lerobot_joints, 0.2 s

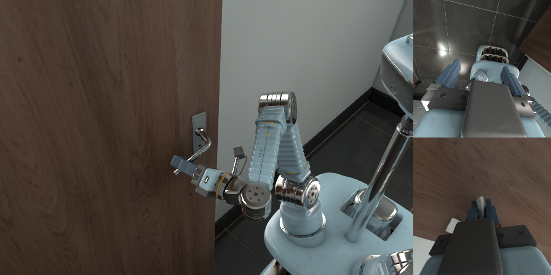R joints -6 2 21 107 -104 110 -32, 428 -365 979, 19 -98 -3, 65 11 75, 20. L joints -36 13 -15 59 -17 115 15, 425 203 941, 0 0 -100, 0 -100 0, 94. Torso joints 233. Camera 843 151 1749, -49 -49 -72, -71 70 0
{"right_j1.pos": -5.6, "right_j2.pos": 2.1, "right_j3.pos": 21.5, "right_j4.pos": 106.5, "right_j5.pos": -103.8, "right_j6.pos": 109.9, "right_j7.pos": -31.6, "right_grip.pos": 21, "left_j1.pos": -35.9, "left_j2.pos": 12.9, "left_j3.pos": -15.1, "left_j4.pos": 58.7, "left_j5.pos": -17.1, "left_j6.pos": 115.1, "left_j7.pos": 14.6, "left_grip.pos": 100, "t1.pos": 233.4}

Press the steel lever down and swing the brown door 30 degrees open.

{"right_j1.pos": -10.5, "right_j2.pos": 6.5, "right_j3.pos": 19.0, "right_j4.pos": 103.8, "right_j5.pos": -105.3, "right_j6.pos": 115.1, "right_j7.pos": -28.3, "right_grip.pos": 0, "left_j1.pos": -35.9, "left_j2.pos": 13.1, "left_j3.pos": -15.1, "left_j4.pos": 58.5, "left_j5.pos": -17.0, "left_j6.pos": 115.2, "left_j7.pos": 14.5, "left_grip.pos": 100, "t1.pos": 233.0}
